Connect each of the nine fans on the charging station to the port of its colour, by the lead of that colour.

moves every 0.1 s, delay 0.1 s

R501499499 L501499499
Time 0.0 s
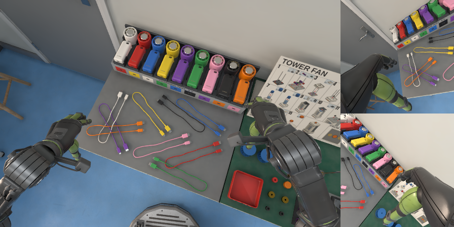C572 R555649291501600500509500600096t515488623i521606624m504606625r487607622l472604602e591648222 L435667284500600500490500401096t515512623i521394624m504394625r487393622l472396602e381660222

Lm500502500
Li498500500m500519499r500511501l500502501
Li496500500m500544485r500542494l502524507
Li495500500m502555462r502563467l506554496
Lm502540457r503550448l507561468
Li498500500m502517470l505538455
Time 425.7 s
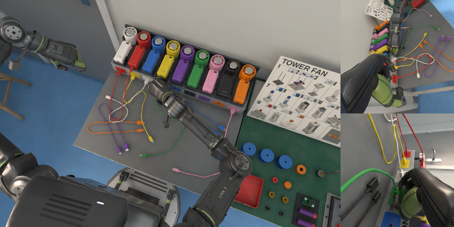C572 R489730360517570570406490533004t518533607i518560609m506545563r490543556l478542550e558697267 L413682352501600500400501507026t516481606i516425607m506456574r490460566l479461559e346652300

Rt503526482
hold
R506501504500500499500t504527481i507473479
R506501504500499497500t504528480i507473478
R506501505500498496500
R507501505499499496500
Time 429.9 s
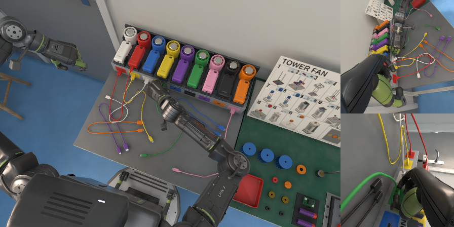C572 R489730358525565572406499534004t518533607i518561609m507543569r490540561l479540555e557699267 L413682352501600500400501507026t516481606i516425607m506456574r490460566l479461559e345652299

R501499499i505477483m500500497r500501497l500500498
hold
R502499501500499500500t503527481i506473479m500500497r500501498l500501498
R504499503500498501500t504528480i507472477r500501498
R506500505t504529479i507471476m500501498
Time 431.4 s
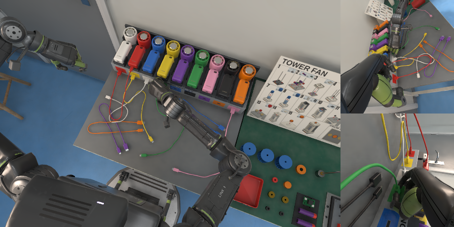C572 R490730361523565572405499531003t520536605i518563609m507545563r490543556l478541551e557696268 L413682352501600500400501507026t516481606i516425607m506456574r490460566l479461559e346652300

R507500505
R507500504
R505500503
hold
R504499502
Rt501525482i508468474
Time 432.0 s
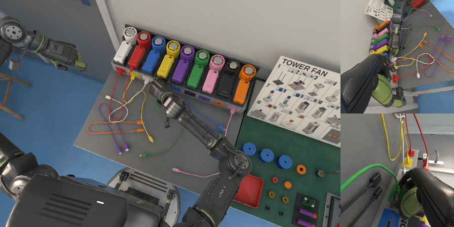C572 R490730361523565572405498531003t520536605i518563609m507545563r490543556l478541551e558697267 L413682352501600500400501507026t516481606i516425607m506456574r490460566l479461559e346652300

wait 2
R503499501t501524484i507470476
R501499499t500518489i505476484
Rt500507497i502491496
R501499499t500499500i499501500
Rt500497500i499504500
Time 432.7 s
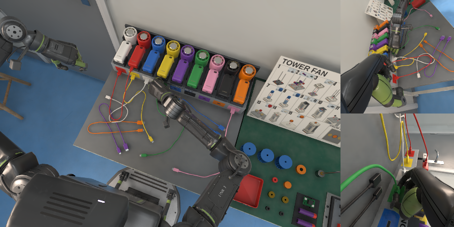C572 R490730361523565572405498532003t519535606i518563609m507545563r490543556l478541551e558697267 L413683352501600500400501507026t516481606i516425607m506456574r490460566l479461559e346652300

Rt501496500i499505500
hold
Ri500501500
hold
hold
R499498497500501500500
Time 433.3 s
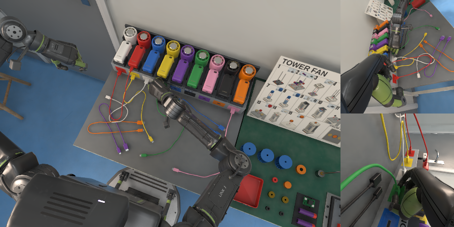C572 R491730361523565572405498532010t520531606i517567609m507545563r490543556l478541551e558697267 L413682352501600500400501507026t516481606i516425607m506456574r490460566l479461559e345652300

R498498496
R497498495501501499500t499499500i500499500m500499503r500499502l500499501
R497498495t498498500i500499499m500499506r500497503l501498505
R498499496500501500500m500500506r500498506l500499504
Rm500500506r500499504l500499503
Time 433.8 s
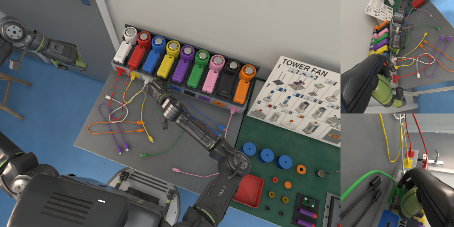C572 R489730359525564572406499534010t519530606i517566608m507543567r490541558l479540554e557698267 L413682352501600500400501507026t516481606i516425607m506456574r490460566l479461559e345652299

Rm500500505l500499504
Rt499504500i500495500m500500505r500500505l501499505
hold
Ri501495500
Rt500497501i501495500
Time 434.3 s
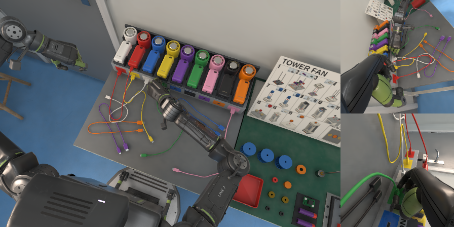C572 R489730359526565572406499534006t517532606i518562608m507544574r490540565l479539560e557699267 L413682352501600500400501507026t516481606i516425607m506456574r490460566l479461559e345652299

Rt501501499i501496498l500500499
Rt501512494i502488493m500500497r500500498l500500498
Rt502521489i504482487r500500497l501500497
Rt503521487i505480485m500500497r500500497
Rt503523487i505477485m500500497r500500497l501501497
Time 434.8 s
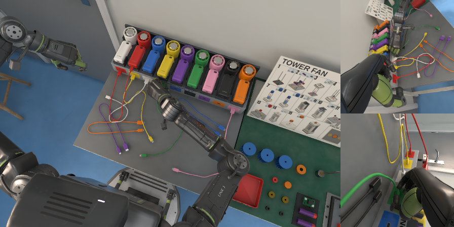C572 R489730359526565572406499534004t518532606i518560608m507544572r490540564l479539558e557699267 L413682352501600500400501507026t516481606i516425607m506456574r490460566l479461559e345652299

Rm500500497r500500497
Ri505477484m500500497r500500497l500500498
Rt502523486m500500497r500500497l500500498
hold
R502499500t503526483i506474480m500500497r500501497l500501498
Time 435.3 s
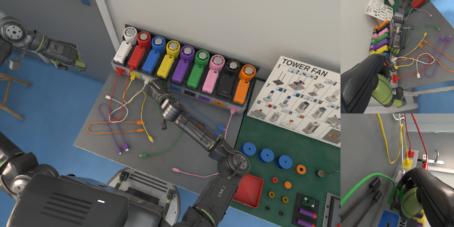C572 R489730359525564572406499534004t518533607i518560609m507544567r490540559l479539554e557699267 L413682352501600500400501507026t516481606i516425607m506456574r490460566l479461559e345652300

R504500503498500500500t503528480i506473477m500500497l500501498
R506500506497500500500i507472476m500500497
R508501508499500501500m500501498r499501499l500501499
R510501509l500501499
R509501510500501499500t504528480i507471478r500501499
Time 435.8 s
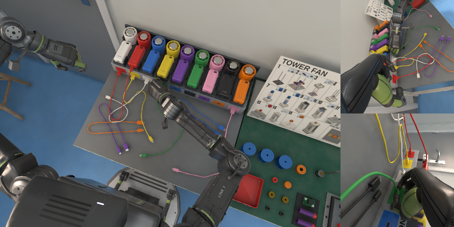C572 R490730359524567571406499533004t518534605i518562608m507544563r490541557l478541552e557697268 L412682351501600500400501507026t516481606i516425607m506456574r490460566l479461559e346652300

R508501510499502497500
R506500508
R505500506501501501500
hold
hold
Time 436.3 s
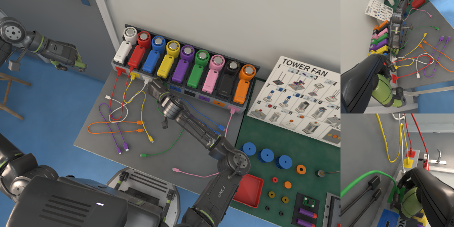C572 R490730359525567570406500533004t519535605i518562607m507545563r490542556l478541551e557697268 L413682352501600500400501507026t516481606i516425607m506456574r490460566l479461559e346652300

hold
R503499503500501499500
R502499499500502499500
R500499497501502502500
R500499496502501504500
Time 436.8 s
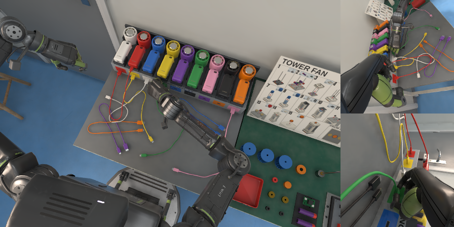C572 R490730359526566570406499535004t519535606i518562608m507545563r490542556l478541551e557698267 L413683352501600500400501507026t516481606i516425607m506456574r490460566l479461559e346652300

R499499496501500501500e501498500
R499499496499500497500e498494505
hold
R499499497499500499500
hold
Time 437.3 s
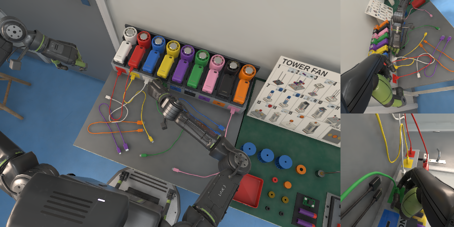C572 R490730359526566570406501535003t518536606i518563609m507545563r490542556l478541551e557696268 L413683352501600500400501507026t516481606i516425607m506456574r490460566l479461559e345652300

hold
R502499500
R505499504
R506499505
Rt502521486i505475484r500501500
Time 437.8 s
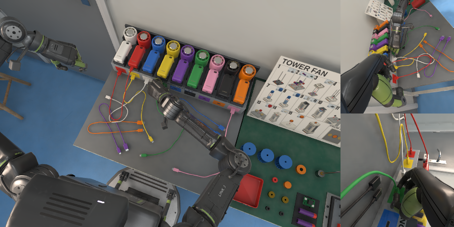C572 R490730359526567570406501534003t519536606i518563609m507545563r490542556l478541551e557696268 L412682352501600500400501507026t516481606i516425607m506456574r490460566l479461559e345652299

R504500502t501508496i502490496
R502500499t500499500i500501500r500499500
R501500498t500497501i499503500r500499500
Rt500495501i499506500
Rt499490500i499506499m500499505r500500503l500500503
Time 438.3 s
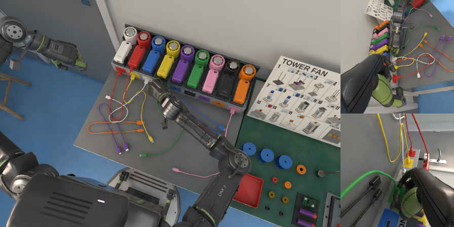C572 R490730359527567570406501535008t519533607i518566609m507545563r490542556l478541551e557696268 L413683352500600500400500507026t516481606i516425607m506456574r490460566l479461559e346652300

R499497497t498493500i499505499m500500506r500499503l500499503
R497493492t498493500m500500506r500499507l501498506
R496489487t498494500i499504500m500500506
R495487485t499494500l500500503
R496487484t499495500i499505500m500499504r500500502l500500502
